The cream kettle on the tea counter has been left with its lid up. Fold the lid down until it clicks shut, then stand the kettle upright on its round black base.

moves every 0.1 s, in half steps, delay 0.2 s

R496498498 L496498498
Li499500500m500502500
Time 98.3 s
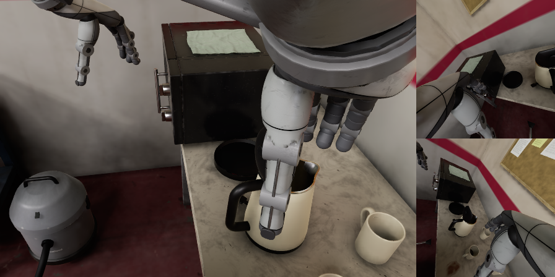C539 R518545297500600500554500584104t509490633i525612635m507613635r489613631e549531211 L453565385500600500446500416104t509510633i525388635m506387635r489387631e364541399

Li497500500m499521498r500511501
Li494500500m499547484r499545493
Li493500500m500558458r499563468
Lm501541454r500553443
Li497500500m501517467r501524450
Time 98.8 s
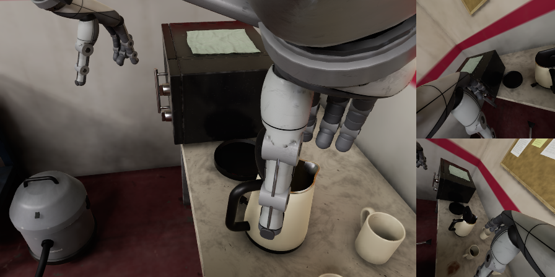C539 R518545297500600500554500584104t509490633i525612635m507613635r489613631e549531211 L453565385500600500446500416078t509510633i518388634m505445606r488444611e364541399

hold
Lm500501493r501500492
hold
L510504491501502499500e509492498
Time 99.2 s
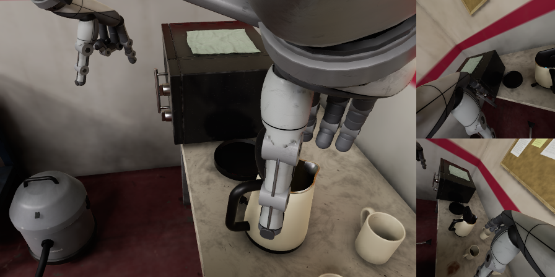C539 R518545297500600500554500584104t509490633i525612635m507613635r489613631e549531211 L453565385500600500446500416073t509510633i516388634m506453582r489457572e364541399

L531510477504504496500e523480495
R499498499 L553516463506506495500m500500499e545484496
L567522452507508493500e572498496
L578526445509508492500
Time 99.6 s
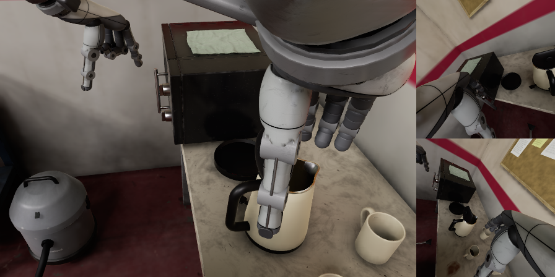C539 R518545297500600500555500584104t509490633i525612635m507613635r489613631e549531211 L461567380502600503443504418073t509510633i516388634m506453580r489457572e369537398

L579526444510508491500
L579526444510510491500
L576526444509510492500
L576526444508510490500
